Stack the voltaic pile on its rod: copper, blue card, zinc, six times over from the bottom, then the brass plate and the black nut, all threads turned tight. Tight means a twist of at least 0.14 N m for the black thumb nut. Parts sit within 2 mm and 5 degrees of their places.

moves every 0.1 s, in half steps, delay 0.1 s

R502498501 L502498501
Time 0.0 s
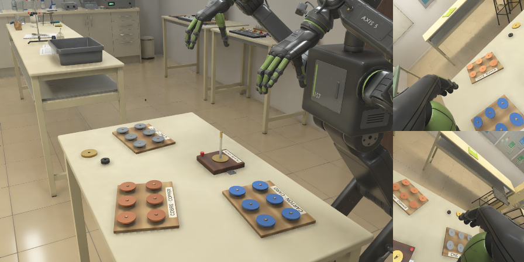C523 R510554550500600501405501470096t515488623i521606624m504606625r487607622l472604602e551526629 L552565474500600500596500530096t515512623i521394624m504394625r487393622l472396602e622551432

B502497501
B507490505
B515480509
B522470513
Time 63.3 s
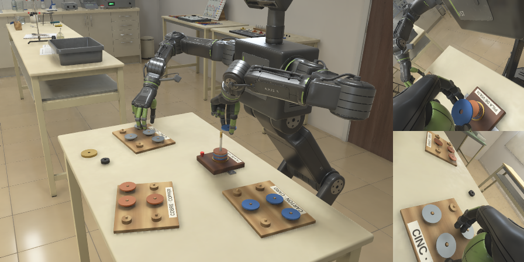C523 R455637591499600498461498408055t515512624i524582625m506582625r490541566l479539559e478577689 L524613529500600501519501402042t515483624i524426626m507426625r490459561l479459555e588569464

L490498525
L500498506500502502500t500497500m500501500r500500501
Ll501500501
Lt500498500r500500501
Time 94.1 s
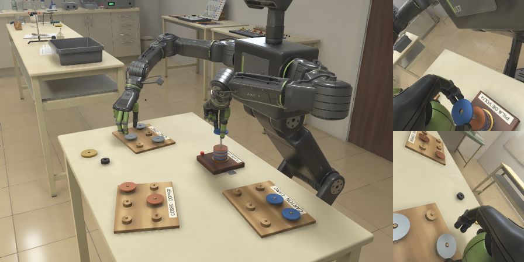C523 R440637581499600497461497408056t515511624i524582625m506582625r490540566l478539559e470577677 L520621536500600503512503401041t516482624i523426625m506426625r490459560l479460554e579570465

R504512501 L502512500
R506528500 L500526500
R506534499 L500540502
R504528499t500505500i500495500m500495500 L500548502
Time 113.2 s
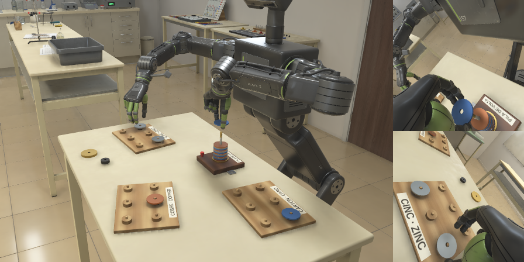C523 R445637607499600497461497408056t515511624i524581625m506582625r490540566l478539560e486578698 L520613535499600503512503401041t516482625i524426626m506426626r490459562l478460556e580567465

Lt500498500
Lt500496500
L502506500
L504522499r500500499l500500499e500504500
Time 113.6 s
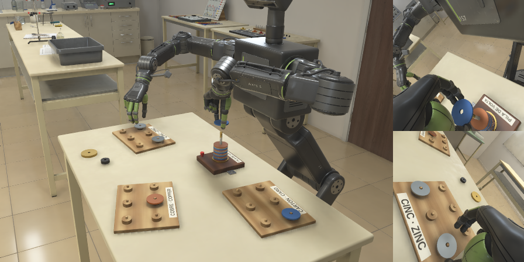C523 R445637607499600497461497408056t515511624i524581625m506582625r490540566l478539560e486578698 L520613535499600503512503401042t515483624i524427626m506426626r490459563l479460557e580567465

L506530499e502506500
L504526499t500497500
L502520501t500498500
L499512502r500500501l500500501
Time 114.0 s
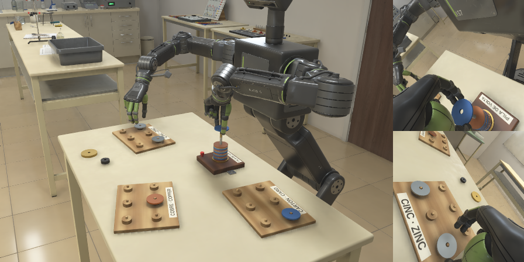C523 R445637607499600498461497408056t515511624i524581625m506582625r490540566l478539560e486578698 L521619535500600503512503401041t515483625i524427626m506426626r490459562l479460556e580569465

L499508502
Lr500500502
L502502500l500500501
hold
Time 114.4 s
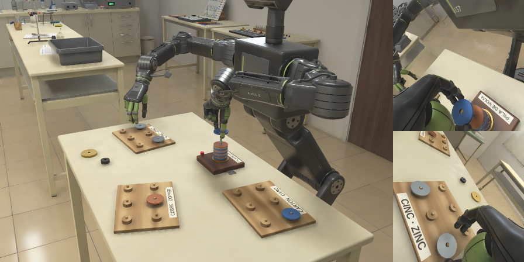C523 R445637607499600497461497408056t515511624i524581625m506582625r490540566l478539560e486578698 L520621536500600503512503401042t515483625i524427626m506426626r490459563l479460557e579570465

Lt500498500
hold
hold
R504512499 L502516500r500500501l501501501
R506526499 L502536500
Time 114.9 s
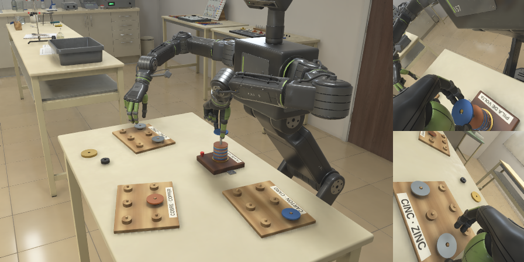C523 R445637607499600497461497408056t515511624i524581625m506582625r490540566l478539560e486578698 L520621536500600503512503401042t515483625i524427626m506426626r490459564l478460558e579570465

R506532499 L502544500
R504528499t500505500i500495500m500495500 L502540500t500499500i500501500m501500500
R502516501 L502526500i500499500m500499500
R502504500t500505500i500495500m500495500 L502510500t500505500i500493500m500495500
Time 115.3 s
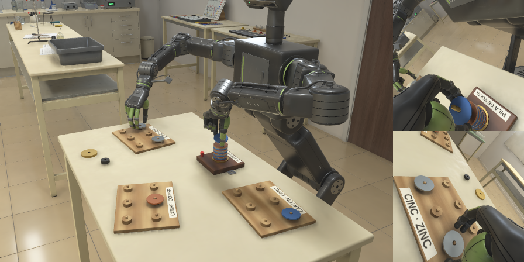C523 R446644607499600498461497408054t515512624i524580625m506581626r490540566l478539560e486580698 L520630535500600502512502401040t515482625i524428625m506427625r490459565l479461559e578574465

Rt500504500i500496500m500496500 L504504499500500500500t500509500i500488500m500492500
Rt500501500i500499500m500499500 L502498500t500507500i500488500r500500501
Rt500504499i500497499m500497499r500500498l501501498 L502476500t500503500i500494500l500500501e499486502
Rt500504499r500500497 L502454500t500499500i500499500e504472501
